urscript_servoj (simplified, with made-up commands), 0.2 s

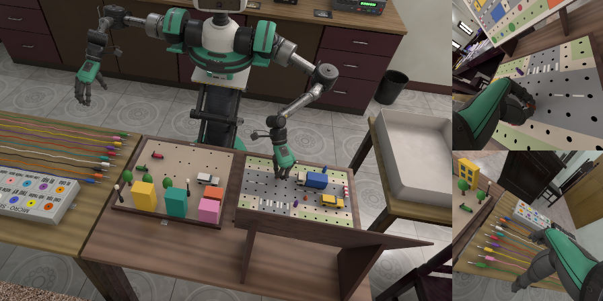R joints 85 97 -64 119 77 -68 35, 459 -423 1024, 1 0 -100, 98 -17 1, 96, tips 15 -12 123, 21 106 124, 4 106 125, -13 107 122, -28 104 102. L joints 73 70 -77 107 41 -74 82, 542 363 848, 1 1 -100, -80 -60 -2, 2, tips 15 -37 123, 25 -52 126, 6 -57 126, -10 -43 56, -22 -42 51. Torso joints 226. Base. Camera 1331 264 1790, -67 -10 -73, -21 98 5
right: servoj([1.4836, 1.7014, -1.1253, 2.0747, 1.3413, -1.1919, 0.6046])
right: rq_move(0)
right: set_thumb([0.015, -0.012, 0.123])
right: set_index([0.021, 0.106, 0.124])
right: set_middle([0.004, 0.106, 0.125])
right: set_ring([-0.013, 0.107, 0.122])
right: set_little([-0.028, 0.104, 0.102])
left: servoj([1.2695, 1.2150, -1.3436, 1.8665, 0.7069, -1.2830, 1.4338])
left: rq_move(248)
left: set_thumb([0.015, -0.037, 0.123])
left: set_index([0.025, -0.052, 0.126])
left: set_middle([0.006, -0.057, 0.126])
left: set_ring([-0.010, -0.043, 0.056])
left: set_little([-0.022, -0.042, 0.051])
set_torso([0.226])
set_base([0.000, 0.000, 0.0000])

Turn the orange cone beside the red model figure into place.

right: servoj([1.4841, 1.6981, -1.1238, 2.0733, 1.3403, -1.1952, 0.6054])
left: servoj([1.2643, 1.2119, -1.3483, 1.8614, 0.7075, -1.2777, 1.4349])
left: rq_move(255)
left: set_thumb([0.017, -0.050, 0.119])
left: set_index([0.022, -0.045, 0.123])
left: set_middle([0.006, -0.048, 0.121])
left: set_ring([-0.010, -0.044, 0.056])
left: set_little([-0.021, -0.042, 0.051])
set_base([0.000, 0.000, -0.0001])
